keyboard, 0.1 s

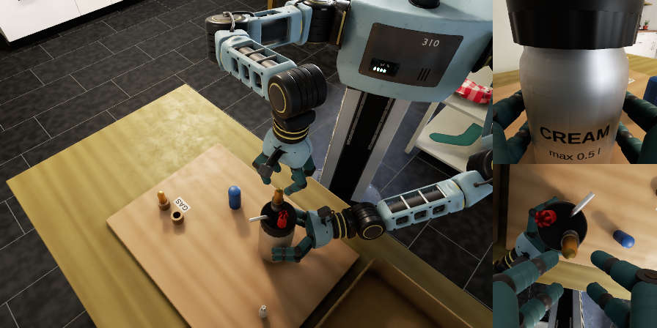R 72 536 394, -1 100 1, -85 -2 52, 30, tips 19 -23 131, 19 23 131, -19 20 130, -19 -20 130. L 66 714 357, -99 10 -12, -12 -1 99, 70, tips 18 42 131, 19 -44 131, -19 -45 131, -19 42 131. Base. Camera 793, 0 78 63, 100 0 0

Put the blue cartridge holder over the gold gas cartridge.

R> a15 r2 w12 q4 L> x15
